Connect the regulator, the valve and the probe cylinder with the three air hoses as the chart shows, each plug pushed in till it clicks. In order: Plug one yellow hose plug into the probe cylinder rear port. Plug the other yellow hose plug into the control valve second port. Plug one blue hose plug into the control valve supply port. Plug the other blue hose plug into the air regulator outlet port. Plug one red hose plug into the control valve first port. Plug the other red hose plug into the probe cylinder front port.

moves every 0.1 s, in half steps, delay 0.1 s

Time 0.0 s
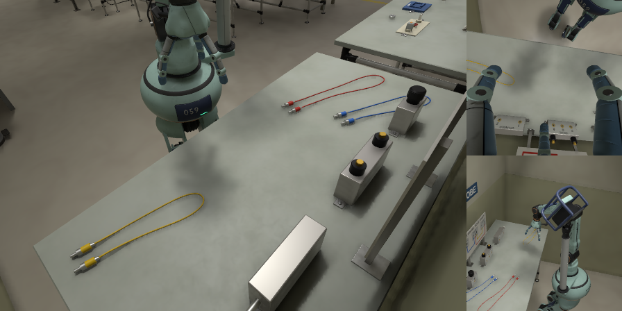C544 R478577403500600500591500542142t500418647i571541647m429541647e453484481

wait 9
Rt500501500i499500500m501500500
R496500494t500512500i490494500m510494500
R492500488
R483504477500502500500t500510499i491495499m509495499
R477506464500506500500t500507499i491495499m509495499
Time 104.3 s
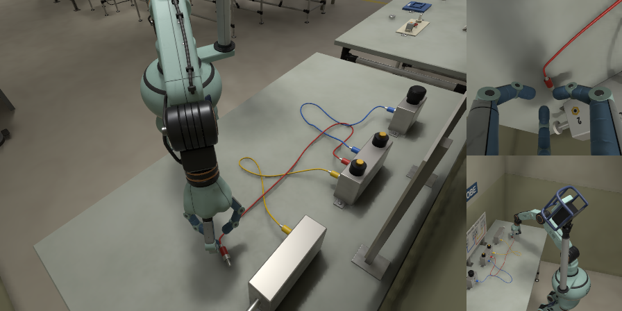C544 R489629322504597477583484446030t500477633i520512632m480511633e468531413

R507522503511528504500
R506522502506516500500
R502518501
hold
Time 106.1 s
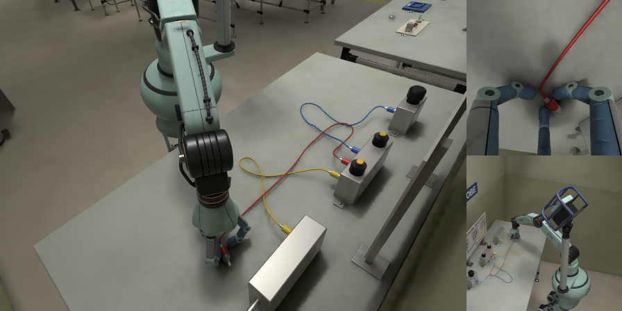C544 R489641322500598482575488435030t500477632i520512632m480511633e470540408

hold
Ri496497500m505497500
R501504498t500503501i496498500m505497500
Ri496498500m505497500
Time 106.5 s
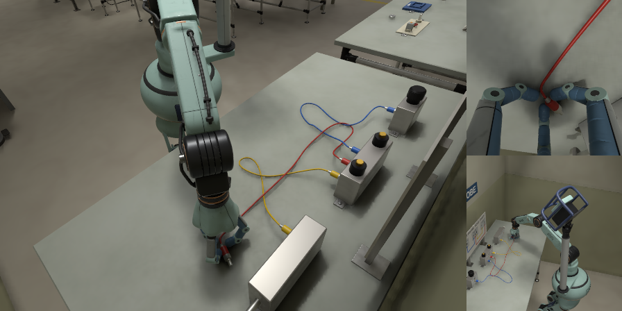C544 R489641322500598482575488435018t500483632i515509633m485508633e470540408

Rt500503501i496498500m505497500
Rt500503501i500501500m500500499
Rt500504501i501501500m500501499
Rt500504501
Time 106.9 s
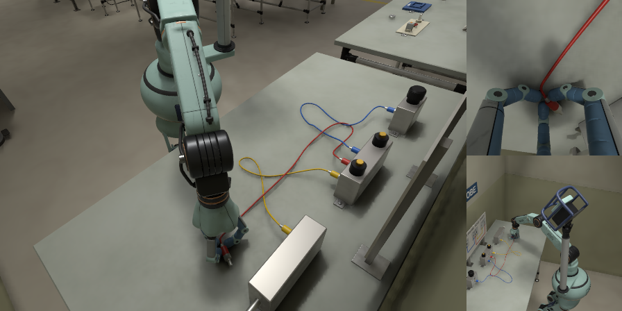C544 R489641322500598482575488435013t500488632i514508632m486507633e470540408

Rt500504500
Rt500504500
Rt500504500
Rt500504501
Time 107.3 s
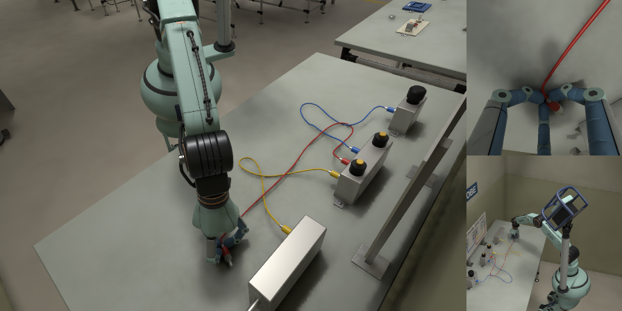C544 R489641322500598482575488435010t500493632i514508632m487507633e470540408

Rt500504501
Rt500505501
Rt500501500m501500499
Rt500508493i488493492m513493491
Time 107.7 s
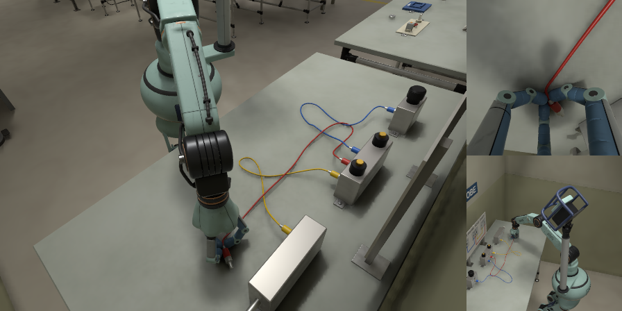C544 R489641322500598482575488435007t500498633i514509632m487507633e470540408

Rt500515486i478487482m522487481
Rt500520481i474484474m526485474
Rt500516486i479487481m521488481
Rt500512490i484489487m517490485
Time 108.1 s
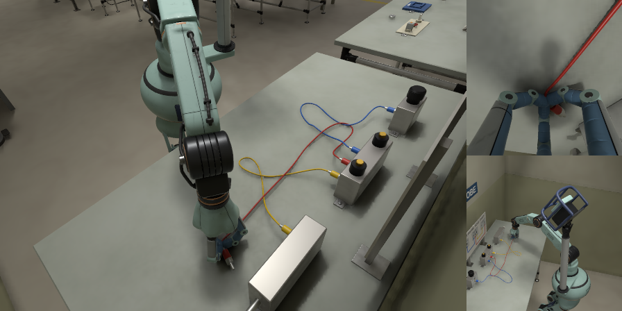C544 R489641322500598482575488435000t500501630i508506629m492504630e470540408

R500496500t500512490
R500490500t500513489m517491484
R500484500m518491484
R500482500
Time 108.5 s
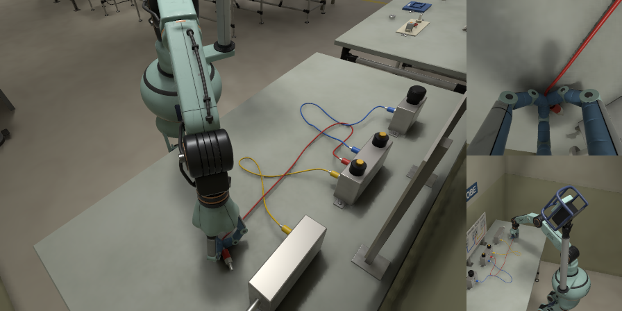C544 R489640322500598482575488435000t500501631i509507630m493503631e470540408

R500478500
R500476500i483488485
R500478500t500514488
R500480500
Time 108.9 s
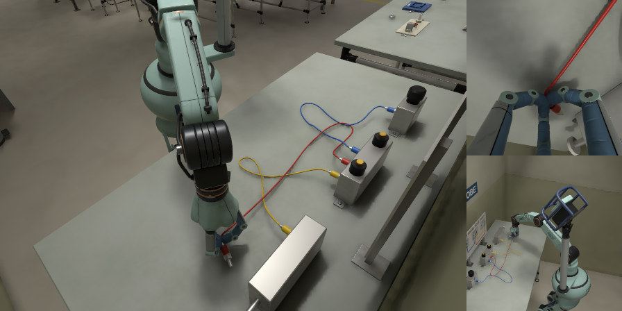C544 R489635322500598482575488435000t500501631i509507630m493503631e470537410

R500488500m518490483
hold
hold
R501494498498496499500
